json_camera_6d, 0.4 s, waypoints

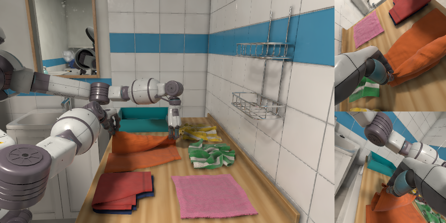R -274 90 1200, 14 73 67, 26 -68 69, 0, tips 18 44 154, 26 63 154, 6 62 154. L 20 129 1266, -8 80 60, -19 -60 78, 0, tips 19 -47 153, 27 -66 155, 5 -65 153. Base. Camera 543, 1 -96 -26
{"right": {"position": [-0.274, 0.090, 1.200], "rotation": [-0.955, -0.081, 0.285, 0.262, -0.678, 0.687], "gripper": 0.000, "thumb": [0.018, 0.044, 0.154], "index": [0.026, 0.063, 0.154], "middle": [0.006, 0.062, 0.154]}, "left": {"position": [0.020, 0.129, 1.266], "rotation": [-0.978, 0.051, -0.204, -0.193, -0.601, 0.775], "gripper": 0.000, "thumb": [0.019, -0.047, 0.153], "index": [0.027, -0.066, 0.155], "middle": [0.005, -0.065, 0.153]}, "base": [0.000, 0.000, 0.000]}

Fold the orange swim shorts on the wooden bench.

{"right": {"position": [-0.272, 0.114, 1.183], "rotation": [-0.955, -0.081, 0.285, 0.261, -0.686, 0.679], "gripper": 0.000, "thumb": [0.024, 0.075, 0.143], "index": [0.029, 0.044, 0.147], "middle": [0.007, 0.055, 0.150]}, "left": {"position": [0.022, 0.141, 1.256], "rotation": [-0.978, 0.049, -0.204, -0.189, -0.632, 0.751], "gripper": 0.000, "thumb": [0.024, -0.075, 0.142], "index": [0.029, -0.048, 0.147], "middle": [0.006, -0.058, 0.150]}, "base": [0.000, 0.000, 0.000]}
